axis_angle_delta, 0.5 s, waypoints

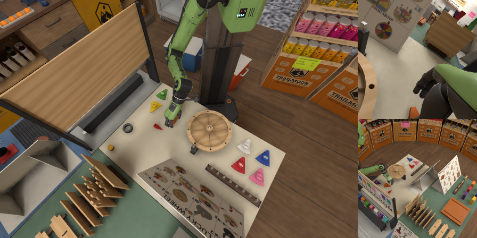R 444 -359 55, 0 0 -100, 71 -70 0, 49, tips 15 15 124, 24 79 126, 6 79 125, -10 40 66. Base. Camera 846 -308 849, -46 -3 -89, 6 100 -6

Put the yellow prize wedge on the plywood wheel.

position: -0.1 -0.1 0.0; rotation: 0.83 -0.41 0.38 0.1; gripper: 4.9; thumb: 0.0 0.0 0.0; index: 0.0 0.0 0.0; middle: 0.0 0.0 0.0; ring: 0.0 0.0 0.0
base: 0.0 0.0 -12.6
